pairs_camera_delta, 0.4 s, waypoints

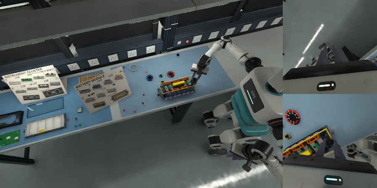R 484 -135 1341, 3 49 87, 94 29 -20, 31. L 519 361 857, 3 48 88, -89 -39 24, 22. Base. Camera 2004, -3 -48 -87

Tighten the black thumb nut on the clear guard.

R: position x=-1 y=-2 z=+0 rotation rx=+0.1 ry=+0.2 rz=+0.3 grip=+15 | L: position x=+0 y=+0 z=+0 | base forward=+0 left=+0 turn_left=+0.0
